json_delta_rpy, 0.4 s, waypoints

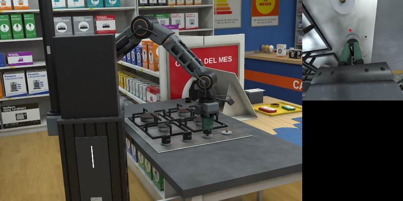R -157 -467 55, 0 0 -100, -94 -33 0, 11. Base. Camera -1466 -247 470, 98 0 -22, -1 -100 -5

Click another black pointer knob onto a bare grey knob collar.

{"arm": {"position": {"x": 0.2, "y": -0.3, "z": -18.3}, "grip": 0.00}, "base": {"forward": 0.1, "left": 0.0, "turn_left": 0.0}}
